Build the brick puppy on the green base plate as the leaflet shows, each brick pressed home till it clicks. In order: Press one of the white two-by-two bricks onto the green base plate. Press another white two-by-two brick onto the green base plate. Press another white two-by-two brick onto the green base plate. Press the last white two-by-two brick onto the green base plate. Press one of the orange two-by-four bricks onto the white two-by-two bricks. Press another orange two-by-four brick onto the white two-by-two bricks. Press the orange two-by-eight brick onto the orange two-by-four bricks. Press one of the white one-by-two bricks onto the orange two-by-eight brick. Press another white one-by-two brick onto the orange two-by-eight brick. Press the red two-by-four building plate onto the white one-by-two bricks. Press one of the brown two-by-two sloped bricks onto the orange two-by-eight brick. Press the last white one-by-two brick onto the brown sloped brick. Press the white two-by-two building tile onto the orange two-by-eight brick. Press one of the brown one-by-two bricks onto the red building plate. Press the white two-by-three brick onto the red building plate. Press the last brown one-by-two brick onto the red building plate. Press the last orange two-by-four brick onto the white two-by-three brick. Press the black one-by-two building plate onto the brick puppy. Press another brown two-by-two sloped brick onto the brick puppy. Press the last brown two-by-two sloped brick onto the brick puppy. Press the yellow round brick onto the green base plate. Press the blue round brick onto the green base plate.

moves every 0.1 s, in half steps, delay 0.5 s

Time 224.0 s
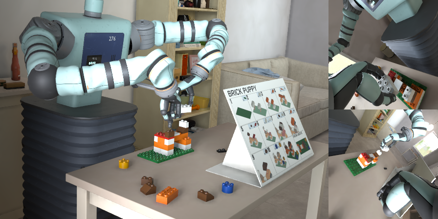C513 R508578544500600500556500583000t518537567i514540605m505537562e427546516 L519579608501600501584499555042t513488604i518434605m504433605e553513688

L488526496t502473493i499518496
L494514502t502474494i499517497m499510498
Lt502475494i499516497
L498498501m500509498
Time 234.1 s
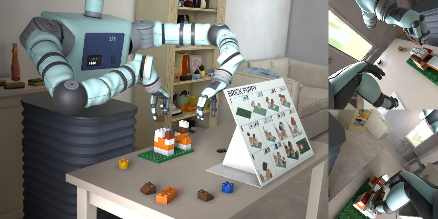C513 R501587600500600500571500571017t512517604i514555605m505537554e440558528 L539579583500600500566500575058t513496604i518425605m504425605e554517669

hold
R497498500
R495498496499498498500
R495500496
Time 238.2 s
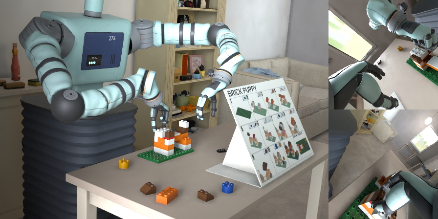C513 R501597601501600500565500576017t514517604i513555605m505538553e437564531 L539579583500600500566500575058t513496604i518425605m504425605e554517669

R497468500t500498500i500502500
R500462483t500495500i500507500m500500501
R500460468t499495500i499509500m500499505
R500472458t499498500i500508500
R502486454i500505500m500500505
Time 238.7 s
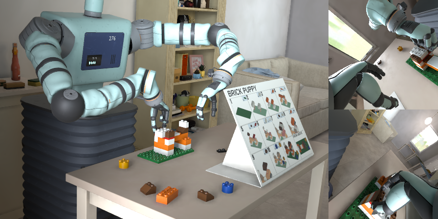C513 R501596601500600500565500576020t514515604i513557605m505538553e438563531 L539579583500600500566500575058t513496604i518425605m504425605e554517669

R501496463i500502500m500500505
R499500474
R498500487m500499504
hold
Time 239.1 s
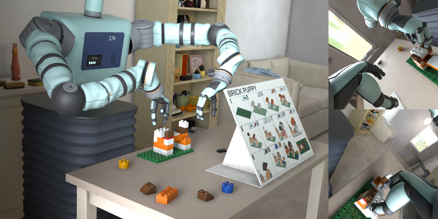C513 R502589597501600499566500576027t514511604i513563605m505538554e438558527 L539579583500600500566500575058t513496604i518425605m504425605e554517669

hold
hold
Rt500498501i500504501m500500504
Rt500491501i501511501m499502517
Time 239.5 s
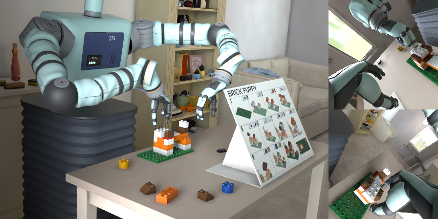C513 R502588589501600500565500576029t513511604i513567605m505537560e434556524 L539579583500600500566500575058t513496604i518425605m504425605e554517669

Rt500484500i504517500m498519535
Rt500482498i505517498m498546538
Rt500486498i502512498m499546527
Ri502506498m500537509
Rm500519500
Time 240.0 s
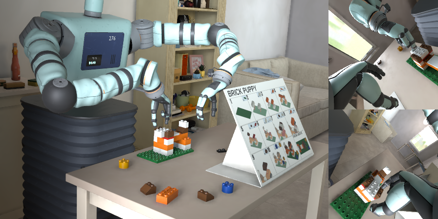C513 R502588588501600500565500576030t513510605i513570606m505536565e434556523 L539579583500600500566500575058t513496604i518425605m504425605e554517669

hold
hold
R501498484500506500500t500503501i500499500m500497500
R504500463500512500500t500505501i500497500m500495500
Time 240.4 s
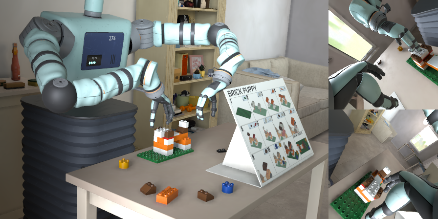C513 R502588588501600500565500576073t513493604i517587605m503571605e434556523 L539579583500600500566500575058t513496604i518425605m504425605e554517669

R503502442500522500500i500497500m500495500
R505502423500532500500t500505501i500500499m500495500
R506504408500540500500e451500483
R506506398500548500500i500503498
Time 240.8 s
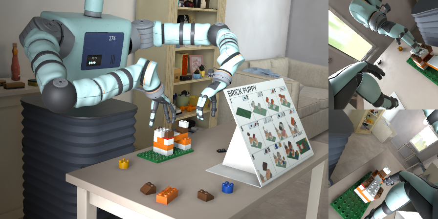C513 R502588588501600500566500575080t513489603i518586605m503590605e433556523 L539579583500600500566500575058t513496604i518425605m504425605e554517669

R506508393497554500500t500502500i500507498
R507510395497556500500t500507501i500503499m500498500
R507512395500556500500t500500499i501503498m500499500
R507514395499556498500t500499500m501500500
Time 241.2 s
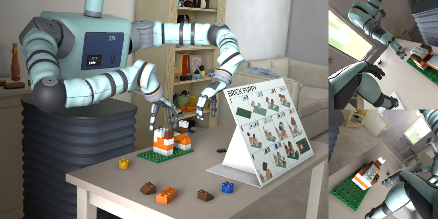C513 R503589576500600500577500564075t513495604i517579607m503584605e427555520 L539579583500600500566500575058t513496604i518425605m504425605e554517669

R506516398499556498500i500503498m500501500
R506516398499556498500i500503498
R507518402497552500500i500503498
R506518411498548501500i500503498
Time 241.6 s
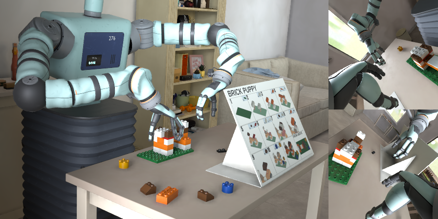C513 R505592552500600500596500529071t513498605i517581607m503582605e416554517 L539579583500600500566500575058t513496604i518425605m504425605e554517669

R504516426500538500500t500505501i500504499m500498500
R505514441499530498500t500512501i500499500m500495500
R503512456497520500500t500519501i500495501m500493500
R502510472497512500500t500496499i500506498m500502500
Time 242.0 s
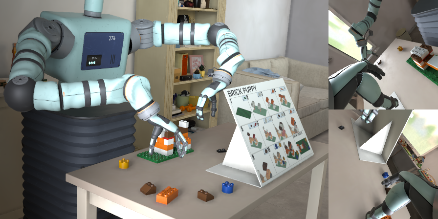C513 R507596529500600500599500486071t513497605i517579607m504582605e411555516 L539579582500600500566500575058t513496604i518425605m504425605e554517669

R501504487i500506498
hold
Ri501504498
Ri501503498
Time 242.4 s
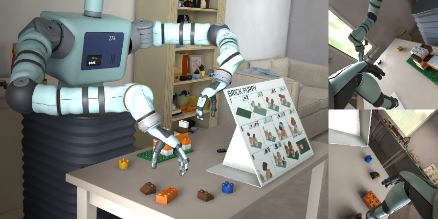C513 R508600511500600501590501457066t513501606i517579607m503580605e413556517 L539579582500600500566500575058t513496604i518425605m504425605e554517669

Ri501504498
Rt500502500i500507498m500499500
R498498501t500502500i500506498m500498500
R498512501t500507500i500500498m500492500
